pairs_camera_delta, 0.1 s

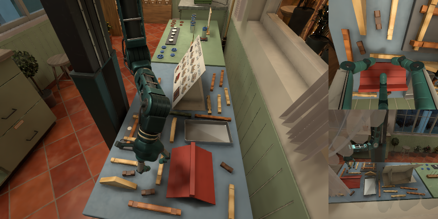R -42 187 588, 8 64 76, 55 -67 50, 43, tips 0 -30 152, 26 15 152, -26 15 152. Base. Camera 666, -3 -70 -71

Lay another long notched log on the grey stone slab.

position x=+3 y=+36 z=-47 rotation rx=-3.1 ry=-12.6 rz=-10.6 grip=+1 thumb thumb_x=+0 thumb_y=-1 thumb_z=+0 index index_x=+0 index_y=+0 index_z=+0 middle middle_x=+0 middle_y=+0 middle_z=+0 | base forward=+0 left=+0 turn_left=+0.0
